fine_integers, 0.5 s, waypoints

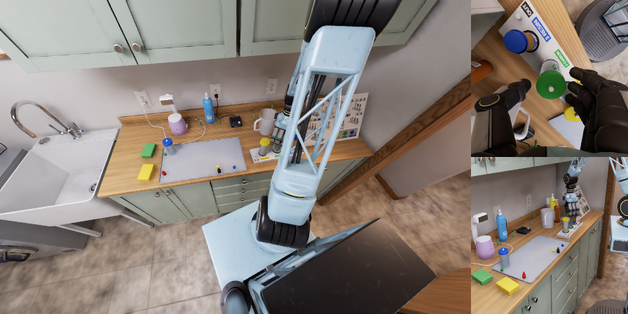R 475 -333 1044, 0 0 -100, -61 79 0, 72, tips 0 -48 176, 30 45 178, 0 47 178, -30 46 178. Camera 7 173 1732, 53 -24 -81, -41 -91 0
47520,-33267,104443,10110,-29692,-11,7163,0,-4819,17601,3034,4547,17797,0,4674,17822,-3034,4564,17806

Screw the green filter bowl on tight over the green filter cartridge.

47438,-33360,104472,10077,-29709,-12,4147,0,-3178,17608,3034,2978,17804,0,2999,17828,-3034,2995,17813
